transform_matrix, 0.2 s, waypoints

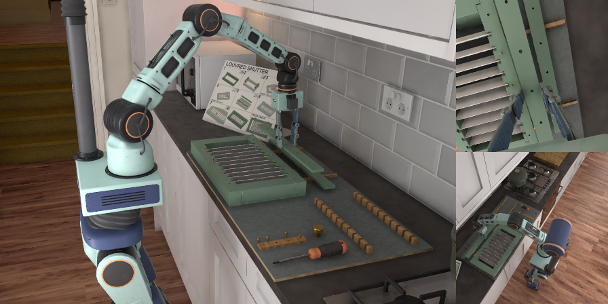R 595 149 115, 4 0 -100, 100 -1 4, 39. Base. Camera -135 -1335 712, 30 88 -36, 95 -32 1
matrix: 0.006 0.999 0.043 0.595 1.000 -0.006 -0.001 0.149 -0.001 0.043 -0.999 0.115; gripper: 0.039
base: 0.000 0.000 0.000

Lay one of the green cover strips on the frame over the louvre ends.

matrix: 0.006 0.999 0.032 0.560 1.000 -0.006 -0.001 0.158 -0.001 0.032 -1.000 0.110; gripper: 0.001
